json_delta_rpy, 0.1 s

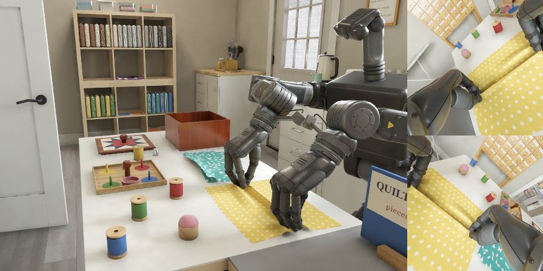R 687 70 15, -1 1 -100, 100 -10 -1, 0, tips 15 38 125, 21 50 125, 4 50 125, -12 47 122, -28 49 110. L 722 257 15, 0 0 -100, -96 27 0, 0, tips 17 -38 125, 22 -51 126, 7 -49 125, -12 -47 122, -28 -49 110. Base. Camera 1148 653 328, -49 -83 -25, -86 51 0

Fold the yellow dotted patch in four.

{"right": {"grip": 0.01}}
